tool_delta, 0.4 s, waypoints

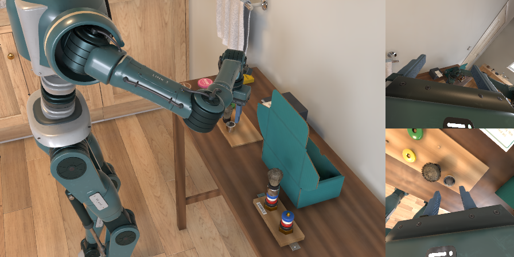R 113 887 1164, -2 100 2, 90 3 -44, 46. L -106 442 1476, 89 7 -46, -43 -23 -87, 110. Base. Camera 962, 0 63 78, 100 1 0

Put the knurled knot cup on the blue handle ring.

R516499520500500499500 L501500500500500500500 B499500500
